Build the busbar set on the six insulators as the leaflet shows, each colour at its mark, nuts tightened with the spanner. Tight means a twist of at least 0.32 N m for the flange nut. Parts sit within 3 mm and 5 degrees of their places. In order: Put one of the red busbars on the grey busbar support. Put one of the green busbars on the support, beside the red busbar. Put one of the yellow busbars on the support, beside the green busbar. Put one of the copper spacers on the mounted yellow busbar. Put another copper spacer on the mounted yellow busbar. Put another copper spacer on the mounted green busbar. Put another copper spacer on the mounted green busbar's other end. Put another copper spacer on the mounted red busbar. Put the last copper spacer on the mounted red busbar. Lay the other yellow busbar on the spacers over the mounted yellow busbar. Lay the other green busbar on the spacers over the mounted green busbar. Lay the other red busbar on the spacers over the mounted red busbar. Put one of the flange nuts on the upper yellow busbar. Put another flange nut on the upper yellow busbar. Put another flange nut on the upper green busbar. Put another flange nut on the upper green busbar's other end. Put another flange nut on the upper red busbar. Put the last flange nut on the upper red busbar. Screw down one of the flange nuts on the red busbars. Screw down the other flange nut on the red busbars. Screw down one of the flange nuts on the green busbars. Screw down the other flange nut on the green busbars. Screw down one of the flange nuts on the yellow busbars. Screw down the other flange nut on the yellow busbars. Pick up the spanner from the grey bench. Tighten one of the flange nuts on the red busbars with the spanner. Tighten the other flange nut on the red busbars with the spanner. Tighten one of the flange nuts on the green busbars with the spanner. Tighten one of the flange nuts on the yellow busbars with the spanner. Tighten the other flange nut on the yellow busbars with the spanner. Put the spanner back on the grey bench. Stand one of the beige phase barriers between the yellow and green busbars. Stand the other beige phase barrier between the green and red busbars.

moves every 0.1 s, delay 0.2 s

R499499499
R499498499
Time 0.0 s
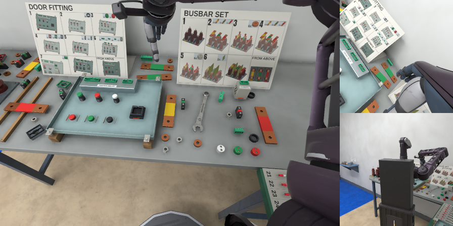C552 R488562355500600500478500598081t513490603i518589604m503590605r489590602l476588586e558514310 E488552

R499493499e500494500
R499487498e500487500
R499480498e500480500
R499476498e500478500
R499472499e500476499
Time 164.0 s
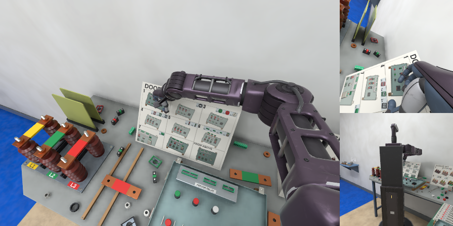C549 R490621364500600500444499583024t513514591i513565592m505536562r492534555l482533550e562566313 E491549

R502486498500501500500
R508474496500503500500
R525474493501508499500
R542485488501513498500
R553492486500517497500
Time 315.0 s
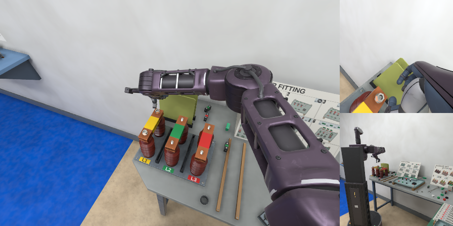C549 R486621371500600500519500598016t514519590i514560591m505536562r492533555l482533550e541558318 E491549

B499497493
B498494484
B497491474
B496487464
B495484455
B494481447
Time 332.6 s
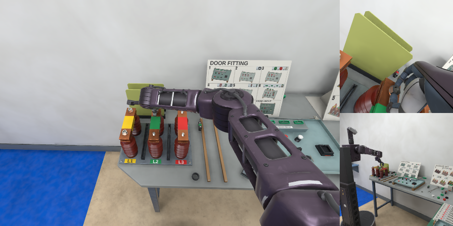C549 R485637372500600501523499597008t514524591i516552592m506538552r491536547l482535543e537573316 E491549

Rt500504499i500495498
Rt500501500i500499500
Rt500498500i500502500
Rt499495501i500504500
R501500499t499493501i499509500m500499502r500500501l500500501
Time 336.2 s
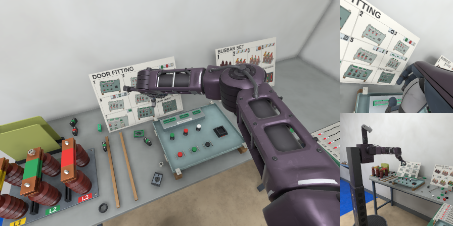C549 R485621372500600500523500597017t513518591i514559592m506537562r491534555l482533549e543558318 E491549

B508449451
B508455456
B507462464
B506470471
B504479479
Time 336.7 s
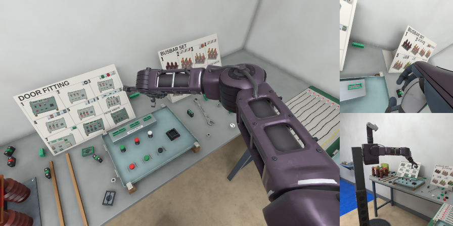C549 R485621372500600500523500597017t513518591i514559592m506537562r491534555l482533549e540558318 E491549

B502488487
hold
hold
hold
hold
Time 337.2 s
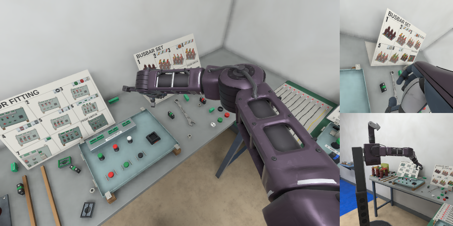C549 R485621372500600500523500597017t513518591i514559592m506537562r491534555l482533549e537558318 E491549

hold
hold
hold
hold
hold
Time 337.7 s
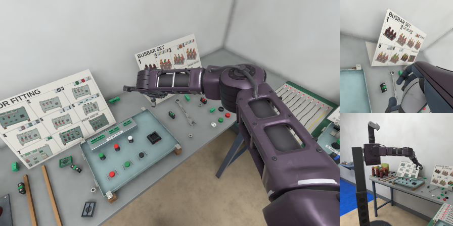C549 R485621372500600500523500597017t513518591i514559592m506537562r491534555l482533549e538558318 E491549

Re503507499
Re505514498
Re505521497
Re502522497
hold
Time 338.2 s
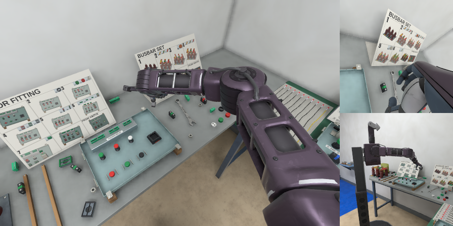C549 R485621372500600500523500597017t513518591i514559592m506537562r491534555l482533549e539562318 E491549

hold
hold
R512510497500498500500i499501500
R525522495500495500500
R539532493500494500500e538512494
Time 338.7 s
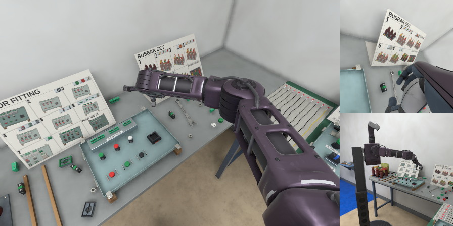C549 R485621372500600500523500597017t513518591i514559592m506537562r491534555l482533549e541567317 E491549

R543535492500493500500e541512491
R545537492500492500500e541513488
R545538491500492500500e539514486
R545538491500493500500
R543537492500493500500
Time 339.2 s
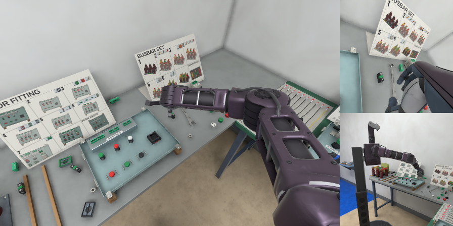C549 R505638370500600500511500599018t513518591i514560592m506537562r491534555l482533549e560573312 E491549

R537537493500494500500
R528536495500495500500
R517535496500497500500
R510534497500498500500
R503532498e490516497
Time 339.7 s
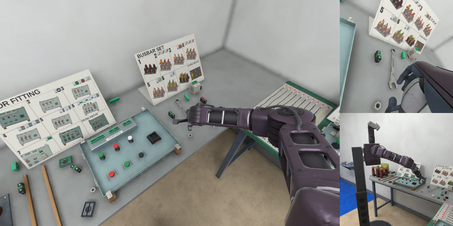C549 R523657367500600500501500600018t513518591i514560592m506537562r491534555l482533549e570581306 E491549

R501528499e487514499
R499517499
hold
hold
hold
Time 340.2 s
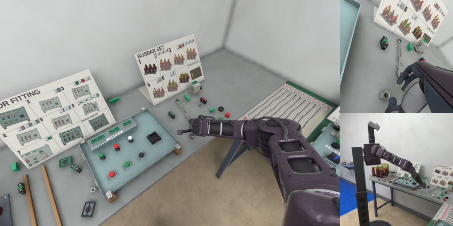C549 R525670366500600500499500600018t513518591i514560592m506537562r491534555l482533549e566587304 E491549

hold
R499499500
hold
R499499500
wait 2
R499506499
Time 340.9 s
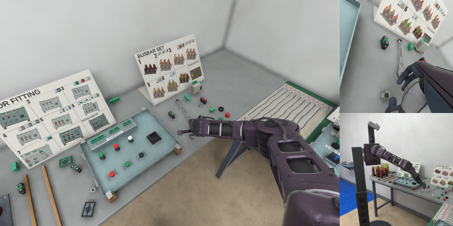C549 R525670367500600500499500600018t513518591i514560592m506537562r491534555l482533549e566587305 E491549

R499513498
R499517498
R499514498
R499512499
R499510498
R499506499
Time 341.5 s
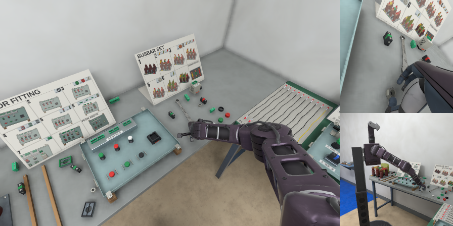C549 R525676366500600500499500600018t513518591i514560592m506537562r491534555l482533549e562591303 E491549

hold
hold
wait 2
Rt501505500i501495500l501499501
hold
Ri501495500
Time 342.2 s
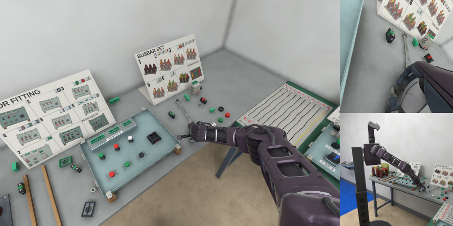C549 R525678366500600500499500600016t513519591i514559592m506537562r491534555l482533550e561592303 E491549

Ri500495500
Rt500501500i500495500
Rt500502500i500495500
Rt500503500
Rt500501499i500498498
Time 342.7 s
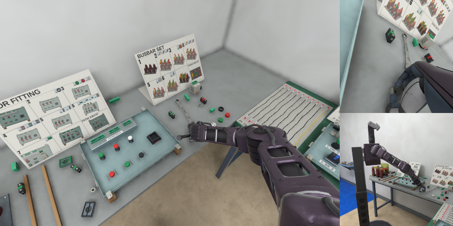C549 R525678366500600500499500600008t514524591i515552592m506537562r491534555l482532550e561592303 E491549

Rt501503498i501495497m500499498r500500499l500501498
Rt501506497i502493496m500500497r500500497l500500498
Ri501494497m500500497l501500498
Rt500507498i501493497m500500497r500500498l501500498
Rm500500497r500500498
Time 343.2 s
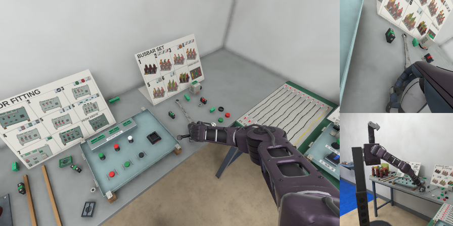C549 R525678366500600500499500600006t515525590i515550591m506537559r492534553l483533548e561592303 E491549

R499495499r500500498l500500498
R499491499m500500497r500500498l500500498
R500488499
R500486499m500500498r500500498l500501498
R499477499
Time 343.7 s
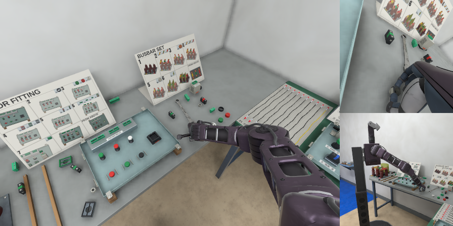C549 R525676366500600500500500600006t514525591i515550592m506537555r492534550l482533545e563591303 E491549

R499467500m500501498r500501498e516479505
R496457500500498500500e518472506
R493453500500496500500e517471506
R486455501500491500500e511475506
R479463502500486500500e503478508
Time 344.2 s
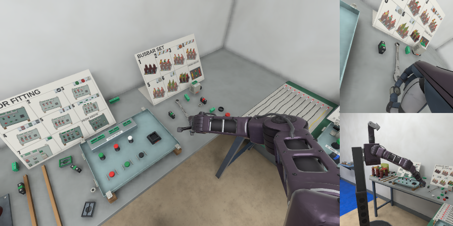C549 R524659366500600500497500600007t514525591i515550592m506538553r492535548l482534544e570581306 E491549

R472469503500482500500e497478509
R469473503500480500500
R468474503500480500500
R469474503500480500500
R469473504500479500500
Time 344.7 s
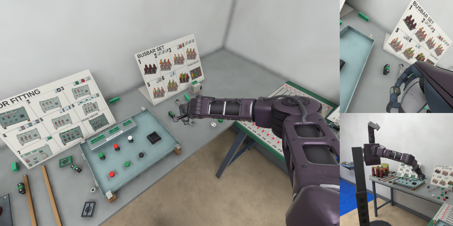C549 R511643368500600500468500595007t514525591i515550592m506538553r492535548l482534544e569570310 E491549

R468473504500479500500
R468474504500479500500
R468474503500479500500
R469474503500480500500
R470474503500480500500
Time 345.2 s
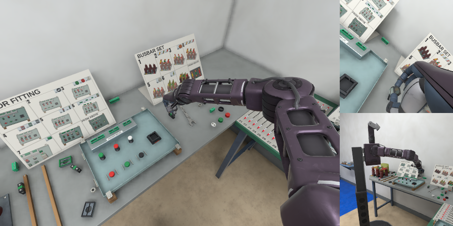C549 R496630370500600500437500578007t514525591i515550592m506538553r492535548l482534544e560561315 E491549

R474478502500483500500
R480483501500486500500
R488491500500492500500
R495496499
hold
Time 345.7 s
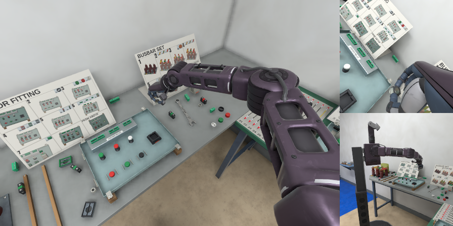C549 R485621372500600500419500559007t514525591i515550592m506538553r492535548l482534544e553559317 E491549

hold
hold
hold
R499501498
hold
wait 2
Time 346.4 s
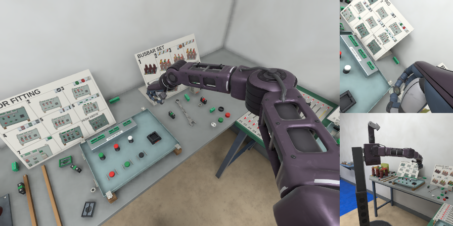C549 R485621372500600500419500558007t514525591i515550592m506538553r492535548l482534544e553560317 E491549

B500501502
B499503508
B498506518
B497509528
B495513537
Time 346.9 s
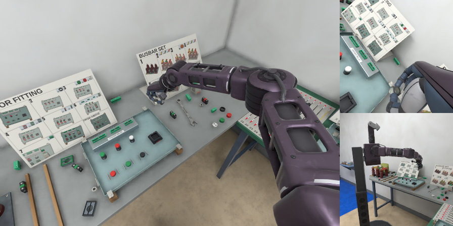C549 R485621372500600500419500559007t514525591i515550592m506538553r492535548l482534544e553560316 E491549

B494516545
B493518553
B492520561
B491522567
B491524573
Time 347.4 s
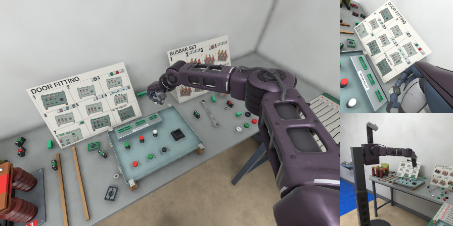C549 R485621372500600500419500558007t514525591i515550592m506538553r492535548l482534544e552560317 E491549

B490526577
B489527580
B488528582
B488528584
B488528585
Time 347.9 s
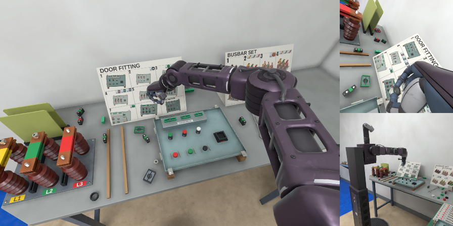C549 R485621371500600500419500558007t514525591i515550592m506538553r492535548l482534544e553560316 E491549

B489527583
B489527582
B490526577
B490525575
B491523568
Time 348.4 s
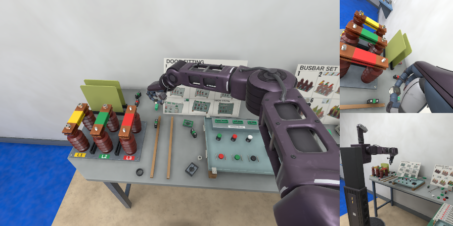C549 R485621372500600500419500559007t514525591i515550592m506538553r492535548l482534544e553560316 E491549

B492521561
B493519554
B494516548
B495513539
B497510530
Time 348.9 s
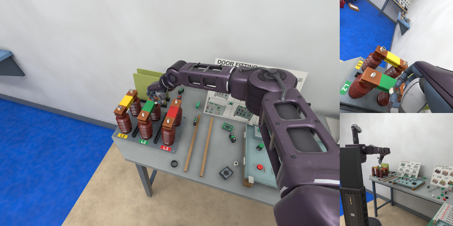C549 R485621372500600500419500559007t514525591i515550592m506538553r492535548l482534544e553560317 E491549

B498506520
B499503510
hold
hold
Rt501507497r500501499l500501499
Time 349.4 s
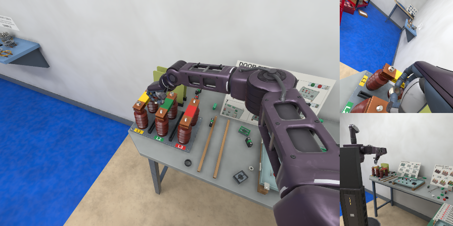C549 R485621372500600500419500559007t514525591i515550592m506538553r492535548l482534544e553560317 E491549

hold
hold
R503509499501500501500
R507519500501500502500
R510525501501500502500
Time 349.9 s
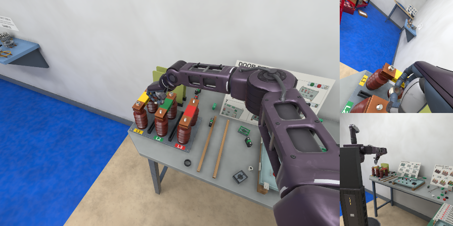C549 R486624372499600501419499559007t515525590i515550592m506538553r492536547l482535543e553560317 E491549

R508523501501500502500
R504519500
R501515498
R499508498
hold
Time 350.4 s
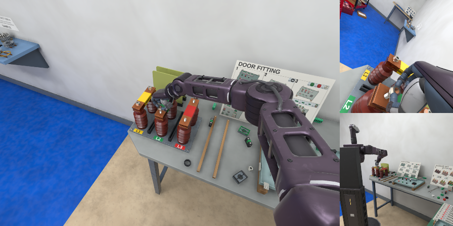C549 R489633372497600501419497559007t515525590i515550592m506538553r492536547l482535543e554568315 E491549

hold
hold
R500499499
hold
hold
R500500499
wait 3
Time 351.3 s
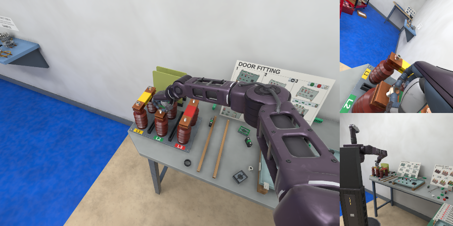C549 R489634373497600502419497559007t515525590i515550592m506538553r492536547l482535543e554569315 E491549

R499501499
R499503499
R499504498
R499505498
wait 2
R499499499
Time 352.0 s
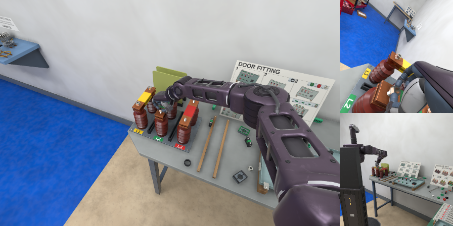C549 R489635373496600502419496559006t514525590i515551592m506538553r492536547l482535543e554570315 E491549

R499494499
R499489499
R499487498
R500490498
hold
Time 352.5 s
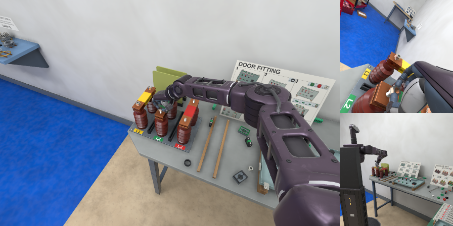C549 R489632372497600501419497559006t515525590i515551592m506538553r492536547l482535543e555567315 E491549

hold
hold
hold
R498502498501500501500
R498504499
